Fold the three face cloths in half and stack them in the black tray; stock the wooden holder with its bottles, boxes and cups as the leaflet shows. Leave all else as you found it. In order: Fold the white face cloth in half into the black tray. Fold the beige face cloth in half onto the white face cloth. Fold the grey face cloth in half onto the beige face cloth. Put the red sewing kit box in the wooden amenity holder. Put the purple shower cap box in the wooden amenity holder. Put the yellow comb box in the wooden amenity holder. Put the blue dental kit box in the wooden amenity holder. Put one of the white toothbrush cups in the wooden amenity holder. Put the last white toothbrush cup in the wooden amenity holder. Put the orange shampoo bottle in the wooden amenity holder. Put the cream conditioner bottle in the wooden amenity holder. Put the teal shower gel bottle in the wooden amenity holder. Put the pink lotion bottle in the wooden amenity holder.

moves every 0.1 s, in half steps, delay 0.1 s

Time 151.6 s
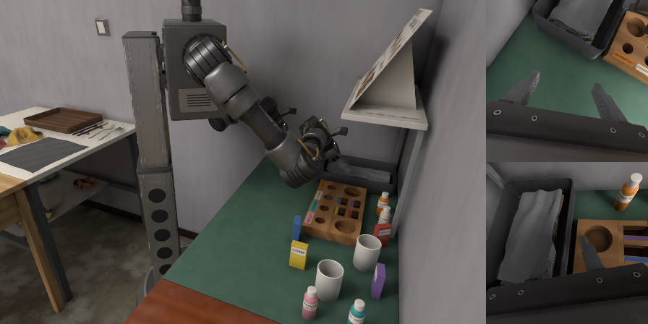C528 R602645514569572492488500401041e540609444 L555642554560580491486500401092e471629611

R464490443499496502500 L456498518498512496505
R463488438e449522447 L458496515499512494500
R462488432500498503500e443524445 L461496517499512494506
R462486429500498503500e435522442 L464496516500514497500e398516436
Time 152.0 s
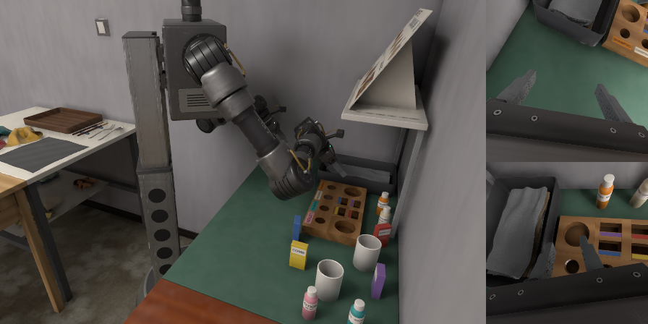C528 R594643502568573494491500400041e530614433 L546642557561578485476500403103e456632610

R461486426499496502500e431518442 L464496514500512497506e391512397
R464486429e432514447 L469496513501510496500e414504403
R471486433500498500500e434512454 L477496516501508496500e451496424
R476488447e439510465 L483500517500508497500e478498433
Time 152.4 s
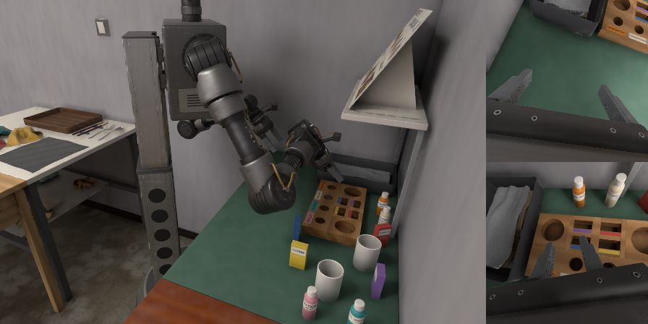C528 R586640486567574496494500400041e515617422 L538641560561576479468500405110e437633590

R487494469499500502500e465504480 L489504512e496498461
Re491498491 Le501498484
hold
hold
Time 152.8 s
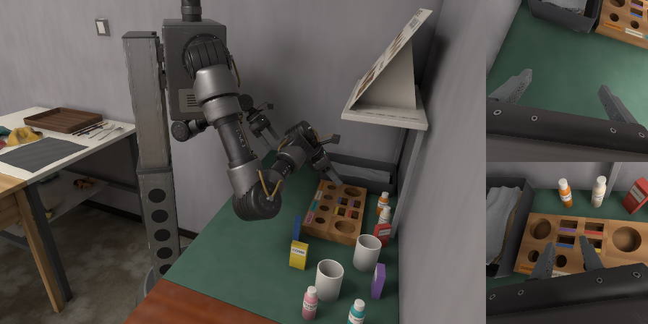C528 R584639482567574496494500400041e511618420 L537641561562575477465500406110e437633585

L500500503500500500500
hold
B499500498
B494500486
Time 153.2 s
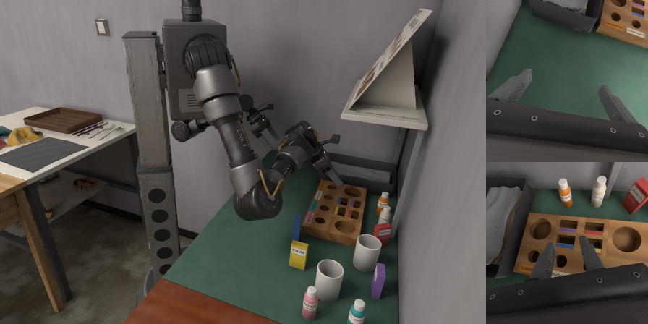C528 R584639482567574496494500400041e511618419 L537641561561575477465500406110e437633585

B485500469
R495498497 L498498496 B477501457
R492496494 B473501453
B474501455
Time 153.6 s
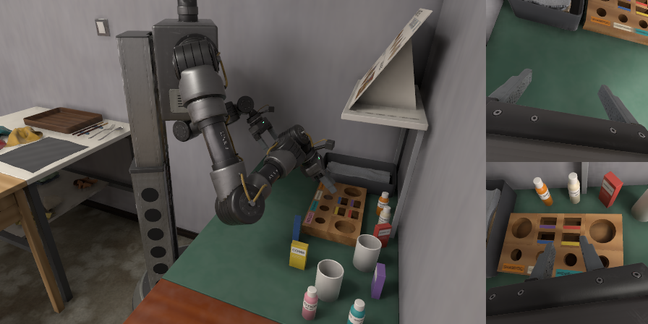C528 R571639464566574487481500402041e487618410 L534641549558576470454500411110e438633585

B478500463
B485500476
R505502503
L502502501
